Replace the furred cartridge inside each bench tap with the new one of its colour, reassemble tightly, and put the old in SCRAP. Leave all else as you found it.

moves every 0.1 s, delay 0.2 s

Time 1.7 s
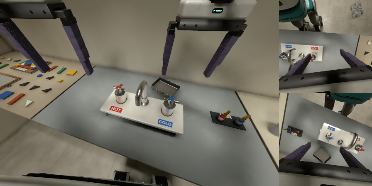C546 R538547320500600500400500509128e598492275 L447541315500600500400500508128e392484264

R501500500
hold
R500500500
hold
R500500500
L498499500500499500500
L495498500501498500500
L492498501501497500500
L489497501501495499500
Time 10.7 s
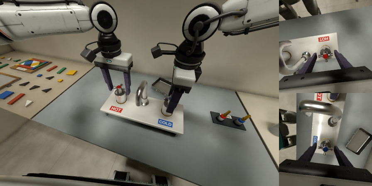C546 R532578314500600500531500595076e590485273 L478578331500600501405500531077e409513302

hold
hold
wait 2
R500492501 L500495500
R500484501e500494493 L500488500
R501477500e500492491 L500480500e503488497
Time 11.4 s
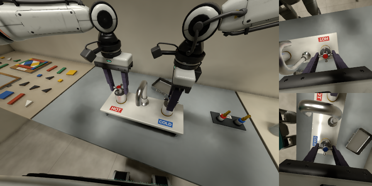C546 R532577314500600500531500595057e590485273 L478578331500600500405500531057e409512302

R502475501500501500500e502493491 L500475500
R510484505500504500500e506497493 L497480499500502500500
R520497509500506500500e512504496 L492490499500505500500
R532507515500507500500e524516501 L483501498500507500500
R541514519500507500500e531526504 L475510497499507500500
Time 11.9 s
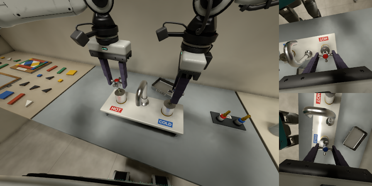C546 R536568315500600500534500594057e591482270 L477568331500600501406500533057e409508300

R544518521500507500500e530528503 L468517496499507501500
R544519521500507499500e527528502 L464522496500507501500
R543519520500507499500e524527501 L463523496500507500500
R543520521501506499500e521526500 L464524496500507500500
R543522521501506499500e518526500 L465526496500507501500
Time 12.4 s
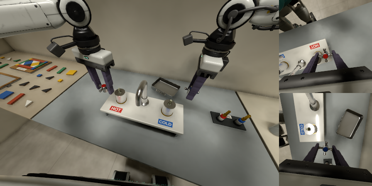C546 R558577326500600499547501588057e606495271 L460576329500600501411500546057e396513295

R543523520500507500500 L466526496500507501500
R542524520500507500500e512522501 L467528496499507500500
R541525520501507499500e510524503 L468529496499507500500
R539529519501507499500 L472532496500507500500
R535532517501506500500 L477535497500507500500
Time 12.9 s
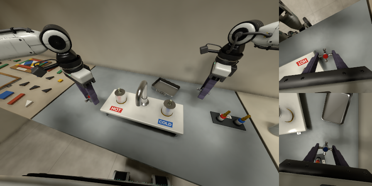C546 R583590337499600499558501581057e616510271 L441592327500600500418500558057e381523284

R526535512501506500500 L486533499500507500500
R516535508501506499500 L494529499500506501500
R507527504500504499500 L498520500501504501500
R501516501500502500519 L500511500501501500519
R500507500 L500505500
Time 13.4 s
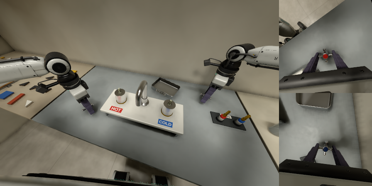C546 R597608344500600500567500574057e617521274 L432609326499600500426500568057e376531278

hold
hold
hold
hold
hold
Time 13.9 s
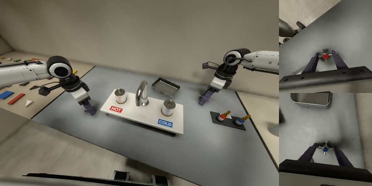C546 R597611344500600500568500573076e617523275 L433611326500600500426499568059e376532279

hold
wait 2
R500492500 L500495500
R499483500500500500490 L500488499500500500490
R498471499500503500500 L500478499500501500500
R496463498500506500500e499482494 L502469500500504500500e501488499
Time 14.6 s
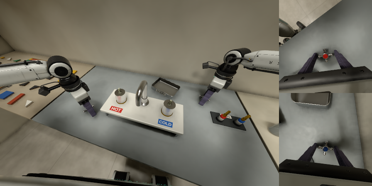C546 R597609344500600500568500573076e617521274 L433610326500600500426499568076e375532278

R485463493500509500500e498479494 L507465501500510500500e504485503
R472467487500512500500 L514465502499516500500
R464472482499513500500 L522468503499519500500
R460476480499513500500 L530471503500519500500
R457479480500514500500 L535474504500519500500
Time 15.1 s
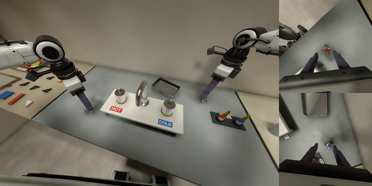C546 R588590340500600501579500561066e617511271 L437592327500600500440500580066e379525282

R455481479500514500500e489481500 L536477504500519500500
R455482479499514501500e486480502 L537479505500519500500e527484521
R455483479499514501500 L538480505500519500500e529484520
R455484479499514501500 L539481505500519500500e531487520
R455485478499514501500 L538483504500519500500e531489518
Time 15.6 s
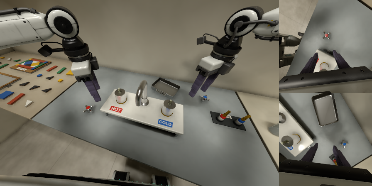C546 R567580330500600501591499541066e612503271 L455580329500600500470500595066e390518291

R454486478500513500500 L535486504500519499500
R455488479500513500500 L531491504500519499500
R461492483500514501500 L521499503500519500500
R470498486500514501500 L511508502500519500500
R482509492499514501500 L504519501501519499500
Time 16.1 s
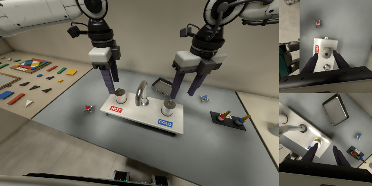C546 R541572318501600500599499516066e600492274 L475571331500600500507500600066e407513301

R493521497499514501500 L501528500501519499500
R499531500500513501500e496504506 L500530500500519500500e497513502
R501535500500512500500 L500527500500518500500e498511502
R500528500500508500500 L500520500500511500500e497509501
R500518500500503500469 L500513500500504500469
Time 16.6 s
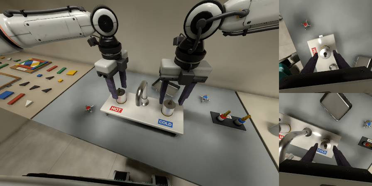C546 R532579314500600500599500489066e594490276 L478582331500600500543500590066e408519304

R501509500 L500507500
L500502500
hold
hold
hold
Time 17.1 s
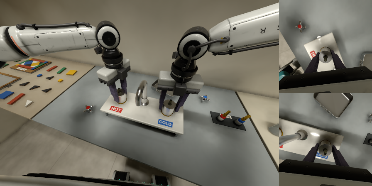C546 R532588314500600500598500481049e593493279 L478589331499600500553500585049e408522304

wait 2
R501494500 L500494501
R501486500 L500487501
R500473500 L500477500
R499465500 L500469499
R500459500 L500461500
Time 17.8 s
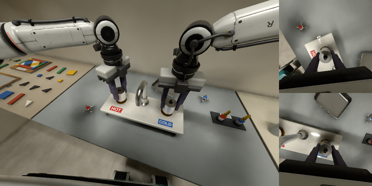C546 R533584314500600500598500482049e593492278 L478585331500600500553500585049e408521304

R500457500 L500457500e505480496
R503468502500503500500 L499466501500502500500e504483496
R508484506500505500500 L497479504500504500500e501491497
R517500515500507500500 L491496513500506500500
R527512523500508500500 L484509522500508500500
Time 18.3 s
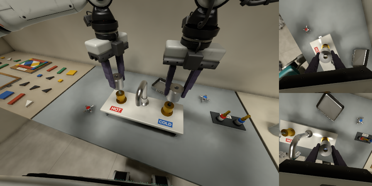C546 R533565315500600500598500479049e594486272 L477565332500600500554500584049e410512302

R534521527500508500500 L477519530500508500500
R537524530500508500500e512514504 L474525534500508500500
R537526530501508500500e510516506 L474528534500509500500
R536527530501508499500e514525509 L474529533501509500500
R536529529501508499500e512527511 L475531532501508501500
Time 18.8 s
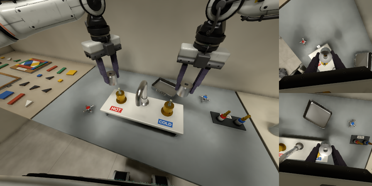C546 R550573328499600499593500464049e600492273 L466573346500600499566500575049e407517303

R535531528501508500500e511527510 L476533532501508501500
R532533526501508500500e509529511 L478535530501509500500
R529536523500509499500 L481537526501509500500
R522539517500509499500 L487539518501508500500
R513539511501507500500 L492538511501508500500e502516503
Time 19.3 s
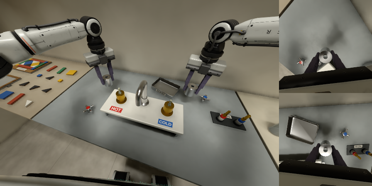C546 R569591343500600499586500450049e606507279 L453592364500600500578500563049e406527305

R506529505501504500500e504520505 L496528505e501510501
R502518501501502500517e505517502 L499516501500502500518
R500508500 L501506499
hold
hold
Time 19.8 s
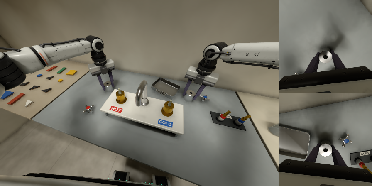C546 R575607348500600500581500442057e608518283 L450607368500600500584500555050e408535306

L500500500
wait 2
R500494500500505500500 L500495500500507500500
R500486500500510500491 L500488500500514500500
R500475500500511500500 L500477500501517500500
R499467499500511500500 L500469499500517500491
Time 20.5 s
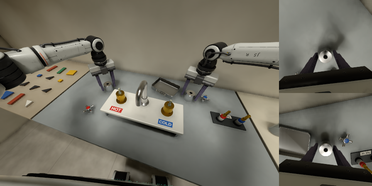C546 R575606347500600500579500439066e608518283 L450606368500600500586500551067e408534306

R494465496500511500500 L503466496500517500500
R488468491499511500500 L507467492500517500500
R480471483499511500500 L512470484500517500500e498483497
R472474477500511500500 L518473476499517500500
R468478475500511500500 L521476471499517500500
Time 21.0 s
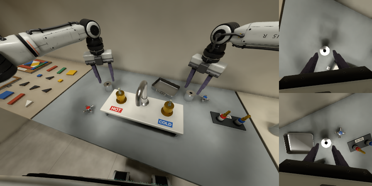C546 R572590346500600500564500424057e607510280 L451590366500600501598500520058e407528305

R467481474499511500500 L523480470500517500500
R467483473499512500500 L523482469500517500500
R466483473500512500500e489480495 L524483468499517500500
R466485473500511500500e487480495 L525483468499517500500
R466487473499511501500 L524485469499517500500
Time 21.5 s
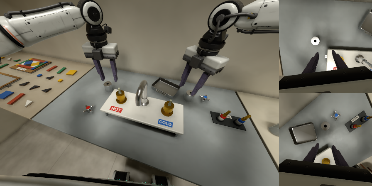C546 R553576330500600500544500410057e603498276 L464576348500600501599501483058e406520303

R467488474499511501500 L523489471499517500500e506492501
R469491475500511500500 L520493474499517500500e506493501
R476497481500511500500 L513500482499517500500e503499501
R485505488499511501500 L507508490499517499500
R493516495499511501500 L504519497499517499500
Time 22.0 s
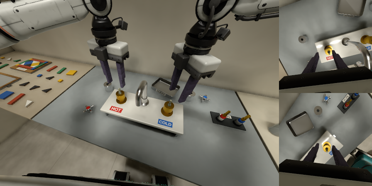C546 R535570316501600501524501403057e595489274 L476570333499600501588501452058e409517304

R498526499500511501500 L501528500500517500500
R500530501500511500500 L500531500500517500500
R500530500500511500500 L500528500500515500500
R500523500500507500500 L500520500500509500500
R500515500 L500512500500504500500
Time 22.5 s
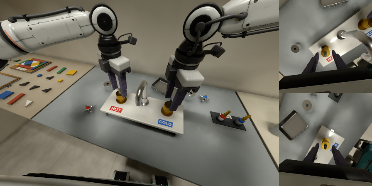C546 R532580314500600500504500400057e593490277 L478581331500600500569500428058e408523305

R500507500 L500506500
hold
hold
R500500500500500500470 L500500500500499500469
hold
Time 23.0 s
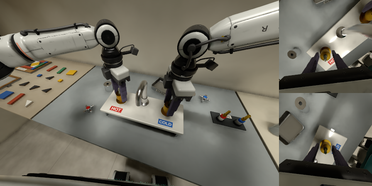C546 R532588314500600500498500400057e593492279 L478588331500600500562500422058e408527305

L500500500500500500500
hold
hold
hold
hold
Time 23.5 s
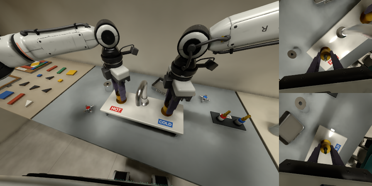C546 R532588314500600500498500400040e593492279 L478588331500600500563500422040e408527305

hold
R500500500500475500500 L500500500500476500500e500494499
R500500500500450500500 L500500500500451500500
R501500500500443500500 L500500500500442500500
R501500500500443500500e508513504 L500500500500442500500e500494499
R500500500500442500500 L500500500500442500500
R500500501500442500500 L500500500501442500500
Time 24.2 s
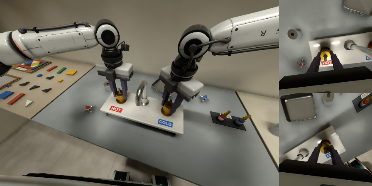C546 R532587314500600500564500423040e596497281 L478588331500600500598500482040e408525305

R500500501500442500500 L500500500501442500500e498494498
R500500501500442500500 L500500500501442500500
R500500501500442500500e503510504 L500500500501442500500
R500500501500442500500 L500500500501442500500
R500500501500442500500 L500500500501442500500e500492498
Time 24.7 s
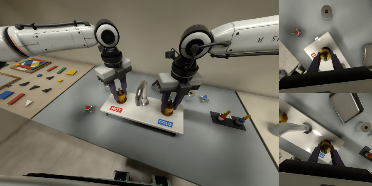C546 R532588314500600500597500523040e599505283 L477588331500600500560500580040e408522304

R499500501500442500500 L500500500501442500500
R499500501500442500500 L500500500501442500500
R499500500500442500500e501508503 L500500500501442500500e502492498
R499500500500442500500 L500500500501442501500
R499500500500442500500 L500500500501442501500
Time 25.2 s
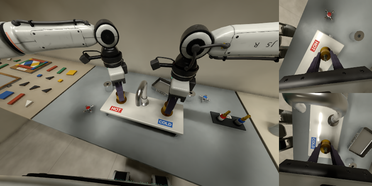C546 R532588314500600500522500598040e601511285 L477588331500600500454500589040e407519304

R499500500500442500500e500507503 L500500500500442501500e502491498
R499500500500442500500 L500500500500442501500
R499500500500442500500 L500500500500442501500
R499500499500442500500 L500500500500442501500e503491498
R499500499500442500500e500506502 L500500500500442501500
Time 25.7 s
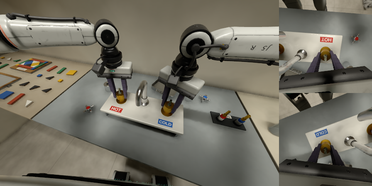C546 R532587314500600500422500563040e602516286 L478588331500600500400500498040e408515302

R500500499500446500500 L500500500500446501500
R500500499500466500500 L500500500500466501500
R500500499500488500500
hold
hold
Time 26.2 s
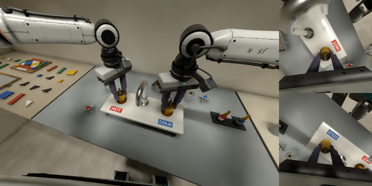C546 R532587314500600500402500482040e603520287 L478588331500600500436500423040e409511301

R500500499500501500517 L500500500500501501517
R500500499500506500500 L500500500500506501500
R500500499500527500500 L500500500500526501500
R500500499500548500500e499491498 L500500500500547501500e500506502
R500500500500556500500 L500500500500556501500
R500500500500558500500 L500500500500558501500e499507502
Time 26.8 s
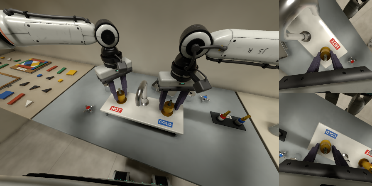C546 R532588314500600500400500510057e603519287 L478588331500600500417500444044e409512302

R500500501500558500500 L500500500500558501500
R500500500500558500500e499490497 L500500500500558500500e500506502
R500500500500558500500 L500501500499558500500
R500500500500558500500 L500500500500558500500
R500500500500558500500 L500500500500558500500e499505501
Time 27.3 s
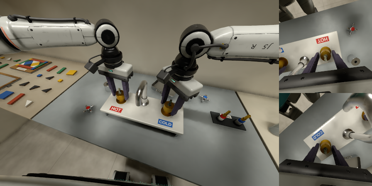C546 R532587314500600500465500594057e602514286 L478587331500600500413500549057e408516303

R500500500500558500500 L499500500500558501500
R500500500500558500500e497487496 L500500500500558501500
R500500500500558500500 L500500500500558500500
R500499500500558500500 L500500500500558500500e499505501
R500500500500557500500 L500500500500558500500
